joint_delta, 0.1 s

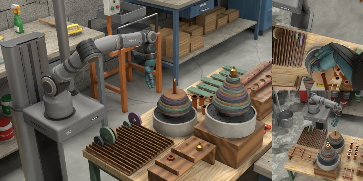R joints -11 44 72 84 -57 90 -60, 364 316 216, 67 -46 -59, -48 34 -81, 30, tips 12 18 104, 18 61 105, 3 61 105. Torso joints 579. Base. Camera 1501 -949 1089, -62 63 -47, 73 68 -4

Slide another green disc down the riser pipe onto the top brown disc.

R732480606622611426553501t500499500i500500500m500500500 B500500500
